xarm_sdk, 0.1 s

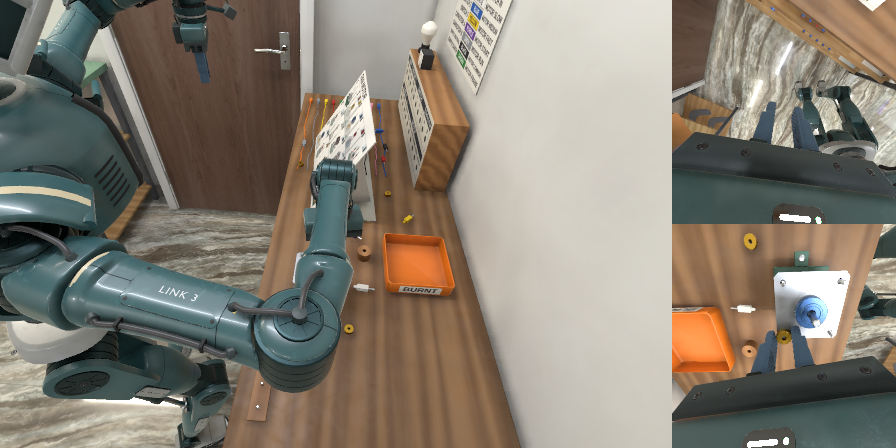R 462 -198 122, 1 0 -100, -94 33 -1, 21. L 359 299 324, 1 -1 -100, -27 -96 0, 23. Base. Camera 221 -582 687, 37 58 -72, 87 -48 7
right.set_servo_cartesian([461.7, -198.1, 122.5, -179.6, 0.2, -109.2])
right.set_gripper_position(164)
left.set_servo_cartesian([359.5, 299.5, 324.3, 179.8, -0.6, -15.7])
left.set_gripper_position(181)
base.move(0.0, 0.0, 0.0)

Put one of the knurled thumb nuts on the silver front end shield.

right.set_servo_cartesian([461.7, -198.1, 121.5, -179.6, 0.2, -93.2])
right.set_gripper_position(261)
left.set_servo_cartesian([359.6, 299.4, 324.2, 179.8, -0.6, -15.7])
